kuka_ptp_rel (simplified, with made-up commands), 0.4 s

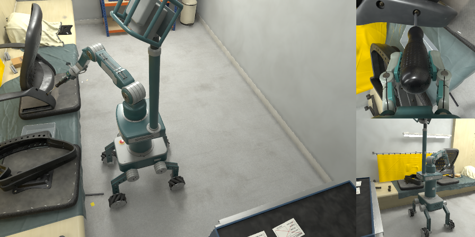R joints 63 69 70 81 46 119, 457 -552 337, 80 -1 -60, -55 -40 -73, 31. Base. Camera 192 1013 1569, -28 -59 -75, -94 33 9

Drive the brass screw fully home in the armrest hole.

PTP_REL {A1 -0.13, A2 -0.30, A3 0.51, A4 0.19, A5 -0.32, A6 -49.14}
GRIP(0.0)
